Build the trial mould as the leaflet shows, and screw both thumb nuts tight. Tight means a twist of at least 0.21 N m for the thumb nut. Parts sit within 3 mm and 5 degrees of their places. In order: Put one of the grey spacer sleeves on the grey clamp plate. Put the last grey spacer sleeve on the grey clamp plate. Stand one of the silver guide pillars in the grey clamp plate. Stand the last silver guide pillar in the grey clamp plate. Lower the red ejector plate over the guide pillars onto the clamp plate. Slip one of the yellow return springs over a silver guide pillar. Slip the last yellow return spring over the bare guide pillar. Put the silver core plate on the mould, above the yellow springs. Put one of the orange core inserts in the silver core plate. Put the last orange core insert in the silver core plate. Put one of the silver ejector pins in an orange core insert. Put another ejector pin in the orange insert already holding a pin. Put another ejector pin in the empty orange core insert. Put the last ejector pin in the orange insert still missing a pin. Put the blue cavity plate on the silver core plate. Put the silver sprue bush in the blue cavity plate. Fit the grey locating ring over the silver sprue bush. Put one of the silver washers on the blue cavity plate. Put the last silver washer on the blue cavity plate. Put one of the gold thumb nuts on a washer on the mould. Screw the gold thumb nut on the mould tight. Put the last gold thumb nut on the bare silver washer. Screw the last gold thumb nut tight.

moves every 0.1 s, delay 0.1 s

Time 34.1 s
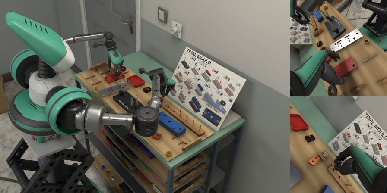C537 R525753588502600502553498584002t515538624i524554626m506556625r490541561l479540555e504707481 L453762659485597520441475577064t515492624i524413626m507414626r490460566l479461559e370711646

R444499521
R444499521e499498528
R443499520e498497529
R443499519e496498533
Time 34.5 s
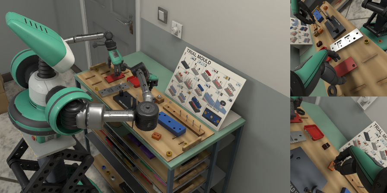C537 R502753597501600501554499584002t515538624i524554626m506556625r490541561l479540555e504708490 L453762659484597520441475577064t515492624i524413626m507414626r490460566l479461559e370711646

R445498519e494499535
R454499517500499501500e494500530
R465499513
R478500507
